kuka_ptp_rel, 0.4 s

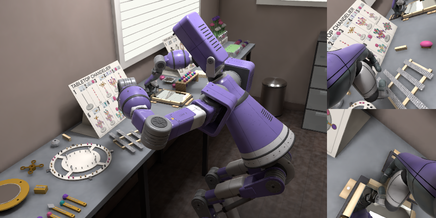R joints 132 52 -99 87 79 -69 40, 612 -277 22, -27 1 -96, 96 -6 -27, 2, tips 17 34 107, 18 57 108, 7 45 65, -11 42 57. L joints 149 80 -95 122 103 -63 -2, 467 232 151, 4 -2 -100, -70 71 -4, 11, tips 18 -29 107, 18 -66 108, 6 -44 74, -10 -41 66. Torso joints 256. Base. Camera -281 1309 827, 41 -79 -45, -89 -45 -3

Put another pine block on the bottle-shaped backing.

R: PTP_REL {A1 -1.07, A2 4.83, A3 0.40, A4 7.69, A5 -6.95, A6 5.93, A7 5.66}
R: GRIP(0.5)
L: GRIP(11.0)
